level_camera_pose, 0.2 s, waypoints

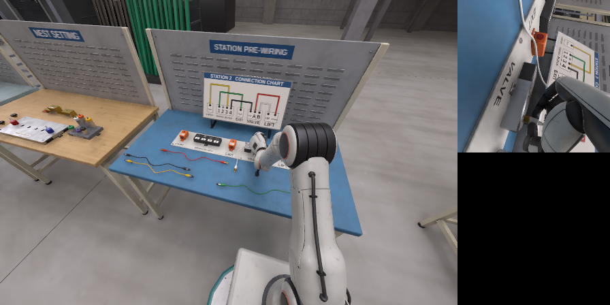R 237 716 761, 64 44 63, -68 -6 73, 3, tips 25 48 154, 26 82 156, 9 64 89, -14 62 79, -31 60 72. Base. Camera 780, 0 72 69, 100 0 0
R559679440564544563432494573003t500500500i500500500m500500500r500500500l500500500 B500500500

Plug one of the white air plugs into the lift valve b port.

R559680440564544563432494573015t499490501i498511500m500499508r500497504l501498505
